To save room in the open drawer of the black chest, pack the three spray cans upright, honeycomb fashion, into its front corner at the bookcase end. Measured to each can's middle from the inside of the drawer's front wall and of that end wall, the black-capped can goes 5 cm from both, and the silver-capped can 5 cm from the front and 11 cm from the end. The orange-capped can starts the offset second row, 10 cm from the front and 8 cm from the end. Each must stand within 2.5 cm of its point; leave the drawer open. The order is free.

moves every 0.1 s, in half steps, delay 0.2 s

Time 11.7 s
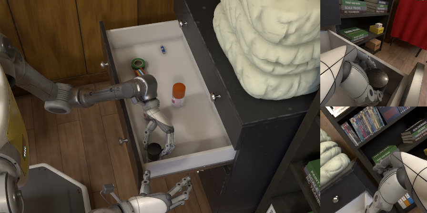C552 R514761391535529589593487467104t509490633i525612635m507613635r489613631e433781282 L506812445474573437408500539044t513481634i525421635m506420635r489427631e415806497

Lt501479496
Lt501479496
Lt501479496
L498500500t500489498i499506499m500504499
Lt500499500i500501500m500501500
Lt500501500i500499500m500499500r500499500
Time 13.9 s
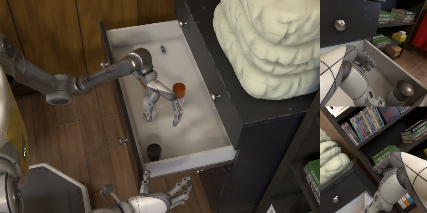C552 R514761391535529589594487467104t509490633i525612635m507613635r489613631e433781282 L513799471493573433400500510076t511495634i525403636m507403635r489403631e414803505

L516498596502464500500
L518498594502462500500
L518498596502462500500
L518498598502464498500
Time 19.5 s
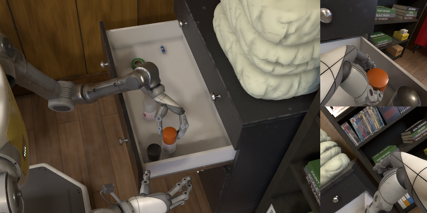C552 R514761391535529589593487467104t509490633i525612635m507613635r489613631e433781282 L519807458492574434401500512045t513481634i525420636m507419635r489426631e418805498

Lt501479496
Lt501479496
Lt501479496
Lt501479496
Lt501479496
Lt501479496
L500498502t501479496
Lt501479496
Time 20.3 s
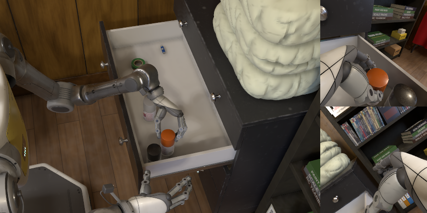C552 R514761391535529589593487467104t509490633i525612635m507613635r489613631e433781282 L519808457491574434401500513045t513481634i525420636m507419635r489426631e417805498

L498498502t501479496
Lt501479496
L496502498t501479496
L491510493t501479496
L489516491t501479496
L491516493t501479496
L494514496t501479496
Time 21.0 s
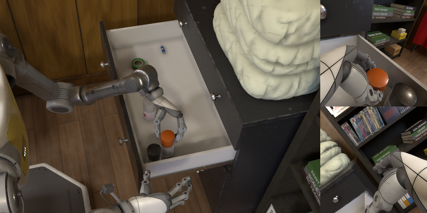C552 R514761391535529589594487467104t509490633i525612635m507613635r489613631e433781282 L518809457491574434401500513045t513481634i525420636m507419635r489426631e416806497

L496510498t501479496
Lt501479496
Lt501479496
Lt501479496
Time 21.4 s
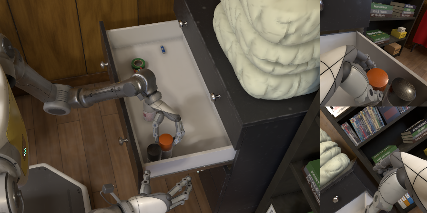C552 R514761391535529589594487467104t509490633i525612635m507613635r489613631e433781282 L517813456491574434401500513045t513481634i525420636m507419635r489426631e414807496

Lt501479496
Lt501479496
L498500502t500490498i499506499m500504499
Lt500499500i500501500m500501500
Lt500501500i500499500m500499500r500499500
L500500500
Lt500501500i500499500m500499500r500498500
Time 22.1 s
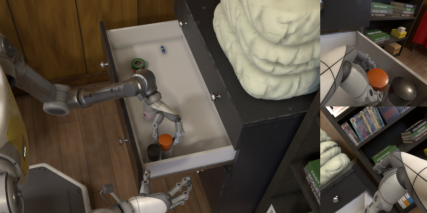C552 R514761391535529589593487467104t509490633i525612635m507613635r489613631e433781282 L516813456491574434401500513048t513483634i525419636m507418636r489426631e414807496

Li500499500m500499500r500498500
Lt499504500i500495500m500495500r500494500
Lt499507500i500491500m500492500r500488500
L498490504t499509500i500489500m500490500r500485500
L497478508t499509500i500489500m500489500r500484500
L496466522502496500500m500493500
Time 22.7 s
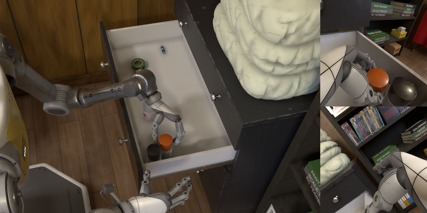C552 R514761391535529589594487467104t509490633i525612635m507613635r489613631e433781282 L517813456491574434401500513057t512487634i525414636m507413635r489419632e414807496

L493454542504492502500
L483454563504488504500
L473466582505482506500e479494532
L466478594507476507500e469498532
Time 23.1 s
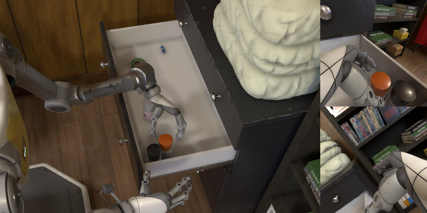C552 R514761391535529589594487467104t509490633i525612635m507613635r489613631e433781282 L516806461493575434400499510075t511495634i525403636m507403635r489403632e415806500

L462488597509474509500e463498533
L462492599509474509500
L464494599509474509500
L467496590509476507500
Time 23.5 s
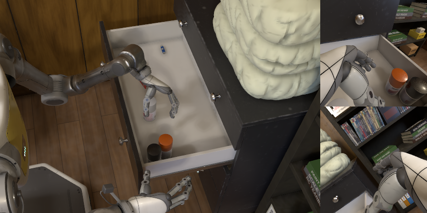C552 R514761391535529589594487467104t509490633i525612635m507613635r489613631e433781282 L510801480500578438400494493076t511495634i525403636m507403635r489403632e408805507

L470496574507482507500
L477496558506488504500
L485498541504492502500
L490498521502496502500
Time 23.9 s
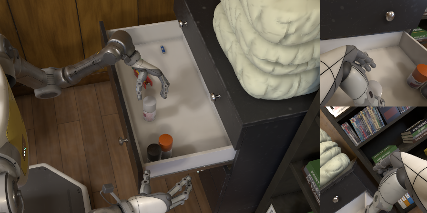C552 R514761391535529589594487467104t509490633i525612635m507613635r489613631e433781282 L503800500506582443404489475076t511496634i525403636m507403635r489403632e401803514

hold
hold
hold
hold
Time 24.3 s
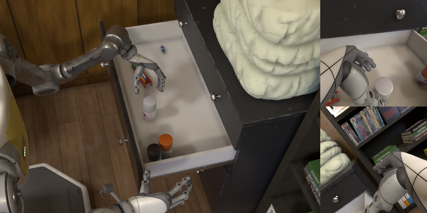C552 R514761391535529589594487467104t509490633i525612635m507613635r489613631e433781283 L500800506507583445405488471076t511495634i525403636m507403635r489403632e398802516

hold
hold
L500500498
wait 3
L498510494t500497500i500502500m500504500r500503500
L499526488t501496500i500504500m500505500r500504500
L501536482t501496500m500505500r500505500
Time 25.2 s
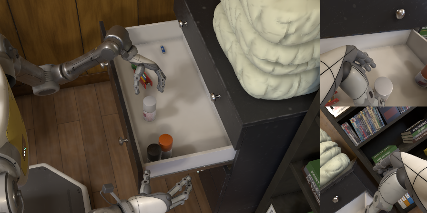C552 R514761391535529589593487467104t509490633i525612635m507613635r489613631e433781283 L501800505507583445405488471076t511495634i525403636m507403635r489403632e399802516

L502542480t501496500i500504500m500505500r500505500
L501536482t501496500i500504500m500505500r500505500
L499528486t501496500i500504500m500505500r500505500
L499518492t501496500i500504500m500505500r500505500
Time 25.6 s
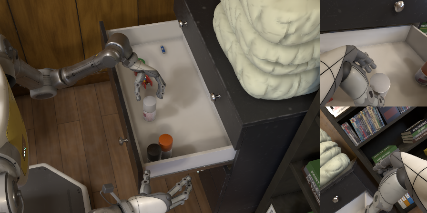C552 R514761391535529589593487467104t509490633i525612635m507613635r489613631e433781282 L501808502506583445405488471067t512491634i525407636m507409636r489408632e396805513

L498508496t501496500i500504500m500505500r500505500
Lt501496500i500505500m500505500r500505500
L500500500t501496500i500505500m500505500r500505500
Lt501496500i500505500m500506500r500505500
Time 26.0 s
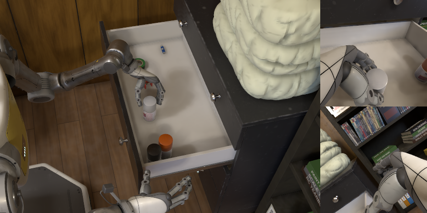C552 R514761391535529589593487467104t509490633i525612635m507613635r489613631e433781283 L501812500506583445405488471056t513486634i525412636m507415636r489415632e395806510

L498498500t501496500i500506500m500501500r500505500
Lt500501500i500506500r500506500
Li500506500r500506500
Lt500495499i500503499m500503499r500503500
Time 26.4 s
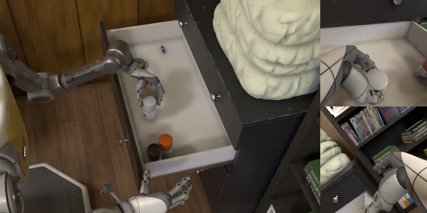C552 R514761391535529589593487467104t509490633i525612635m507613635r489613631e433781283 L501813500507583445405488471048t513484634i525419636m507419636r489421632e395806510

Lt501485499i499505499m500505499
Lt502477497i499508498m500506499
L500496500t502478496i499511497m500506498
L500486498t502478496i499513497m500509498r499501500
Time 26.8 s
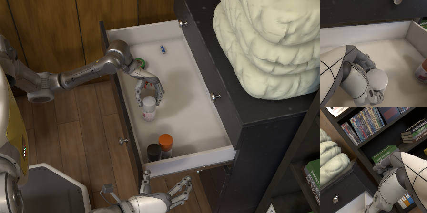C552 R514761391535529589593487467104t509490633i525612635m507613635r489613631e433781283 L501813500507583445405488471046t513483634i525421636m507420635r489426632e395806510

L498472494500498500500t501479496i499514497r499502500e512502495
L497462484500486500500t501479496
L498458470500474500500t501479496r500501500
L499472458500468500500t501479496
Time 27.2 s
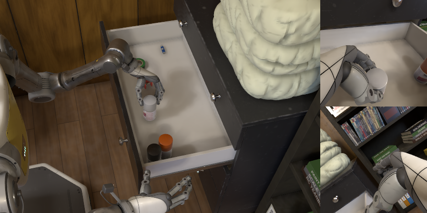C552 R514761391535529589593487467104t509490633i525612635m507613635r489613631e433781283 L501810499507583445405488470044t513481634i525421635m507419636r488427632e396806510

L502488450500466500500t501479496
L502498446500464500500t501479496
L500500446500464500500t501479496e501516440
L500500448500464500500t502479496e499510460
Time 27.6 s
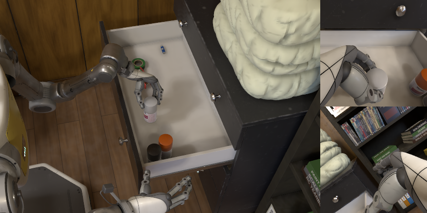C552 R514761391535529589593487467104t509490633i525612635m507613635r489613631e433781282 L502804491519583448415488449044t513481634i526421635m507420636r488428632e398810499

L500502448500464500500t502479496e503506468
L500504448500464500500t502479496e507504468
L500504448498466500500t502479496e512502471
L501506444498466500500t502479496e516500479
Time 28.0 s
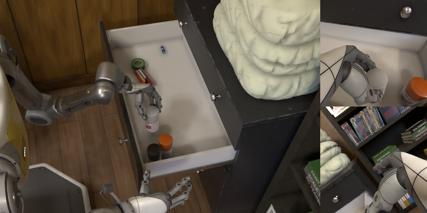C552 R514761391535529589593487467104t509490633i525612635m507613635r489613631e433781283 L503805480533583456432489427044t513481634i526421635m507420636r488428632e398813488

L498508446500468500500t502479496e519498488
L495508457500478500500t502479496e516498495
L494510473500488500500t502479496e508500499
L497504488t502479496e504500500
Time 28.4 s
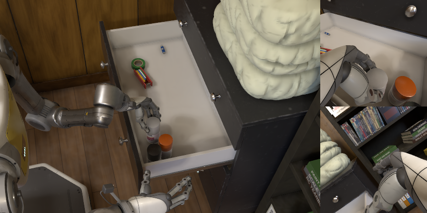C552 R514761391535529589593487467104t509490633i525612635m507613635r489613631e433781283 L504806468544583466454489412044t513481634i526421635m507420636r488428632e401813483

L498500496t502479496e504498502
L498498500498502502500t502479496
Lt502479496
Lt502479496
